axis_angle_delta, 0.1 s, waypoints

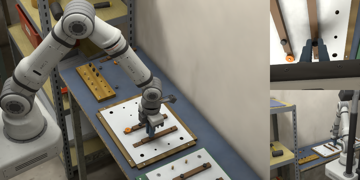R 458 -257 60, 0 0 -100, -8 -100 0, 12. Base. Camera -238 -1203 1344, 41 62 -67, 84 -55 0

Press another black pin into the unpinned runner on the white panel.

position: 0.0 0.0 -0.9; rotation: -0.83 0.17 0.53 0.5; gripper: 0.0
base: 0.0 0.0 0.0
